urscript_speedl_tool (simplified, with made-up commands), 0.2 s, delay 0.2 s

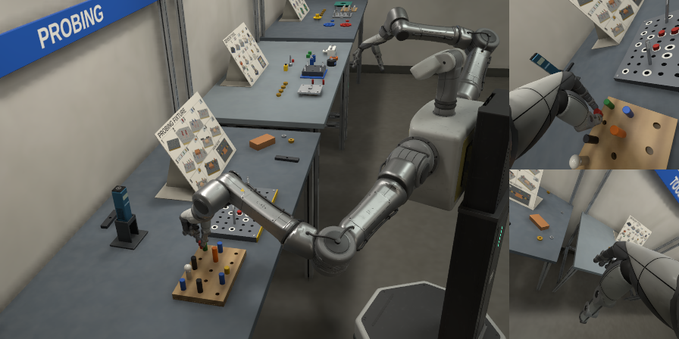R 446 702 2124, 0 100 0, -82 0 58, 104, tips 9 -10 133, 25 112 135, 7 113 135, -11 113 131. L -212 919 1238, 0 100 0, 63 0 -77, 2, tips 16 -37 134, 17 -64 135, 7 -47 73, -11 -44 65. Base. Camera 1000, -3 48 87, 100 5 0

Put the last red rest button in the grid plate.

right: speedl(in_tool([-0.002, 0.000, 0.001, 0.00, 0.00, 0.00]), a=5)
right: rq_move(0)
right: set_thumb([0.000, 0.000, 0.000])
right: set_index([0.000, 0.000, 0.000])
right: set_middle([0.000, 0.000, 0.000])
right: set_ring([0.000, 0.000, 0.000])
left: speedl(in_tool([0.198, -0.065, -0.089, 0.00, 0.00, 0.00]), a=5)
left: rq_move(255)
left: set_thumb([0.000, 0.000, 0.000])
left: set_index([0.000, 0.000, 0.000])
left: set_middle([0.000, 0.000, -0.008])
left: set_ring([0.000, -0.001, -0.005])
set_base([0.000, 0.000, 0.00])
